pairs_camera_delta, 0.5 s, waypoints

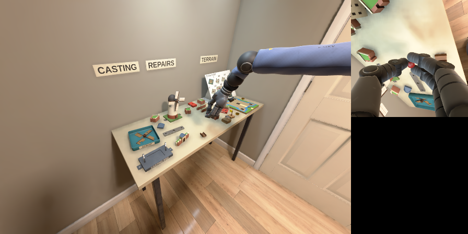R 219 -21 771, -31 65 69, 2 73 -68, 0, tips 0 -14 176, 15 4 175, -15 14 178. Base. Head -1 31. Camera 509, 0 -85 -53

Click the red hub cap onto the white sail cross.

position x=-77 y=-31 z=+10 rotation rx=+18.5 ry=-7.5 rz=+27.9 grip=-1 thumb thumb_x=+0 thumb_y=+7 thumb_z=-3 index index_x=+0 index_y=-1 index_z=+0 middle middle_x=+0 middle_y=-11 middle_z=-4 | base forward=+0 left=+0 turn_left=+0.0
